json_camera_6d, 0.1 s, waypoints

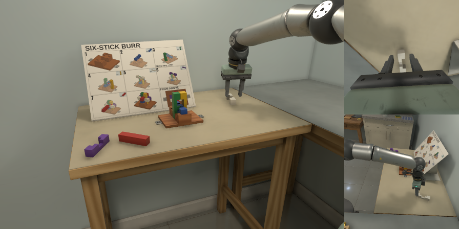R 258 -89 984, 3 84 54, -100 3 1, 44. Camera 335, -3 -93 -37
{"arm": {"position": [0.258, -0.089, 0.984], "rotation": [0.007, 0.537, -0.844, -0.999, 0.032, 0.012], "gripper": 0.044}}

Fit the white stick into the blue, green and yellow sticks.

{"arm": {"position": [0.259, -0.078, 0.988], "rotation": [-0.008, 0.537, -0.844, -0.999, 0.024, 0.024], "gripper": 0.044}}
